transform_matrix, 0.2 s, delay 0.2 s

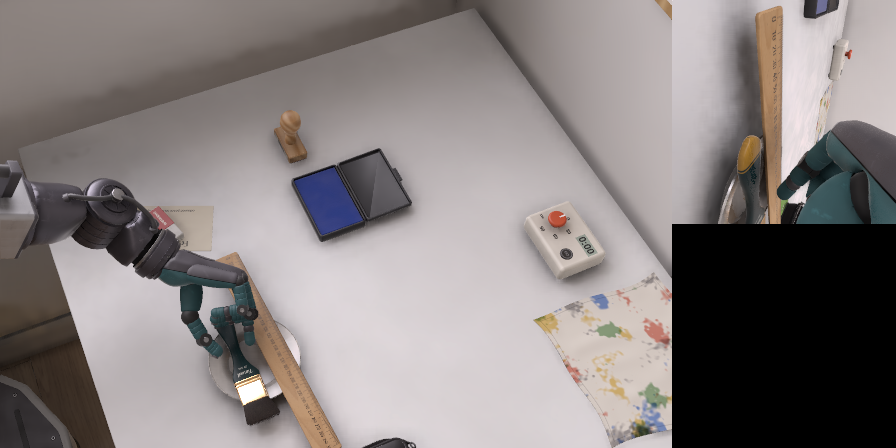R 578 -148 50, -5 -82 -57, 100 0 -8, 13, tips 15 25 122, 15 70 122, 6 36 86, -9 31 78, -18 32 70. Camera 461 -632 1103, 25 48 -84, 91 -41 4
matrix: -0.065 0.997 -0.050 0.578 0.573 -0.004 -0.820 -0.148 -0.817 -0.082 -0.571 0.050; gripper: 0.013; thumb: 0.015 0.025 0.122; index: 0.015 0.070 0.122; middle: 0.006 0.036 0.086; ring: -0.009 0.031 0.078; little: -0.018 0.032 0.070

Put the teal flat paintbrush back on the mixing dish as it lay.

matrix: -0.065 0.997 -0.050 0.594 0.572 -0.004 -0.820 -0.104 -0.818 -0.082 -0.570 0.121; gripper: 0.022; thumb: 0.015 0.018 0.122; index: 0.015 0.076 0.123; middle: 0.006 0.036 0.087
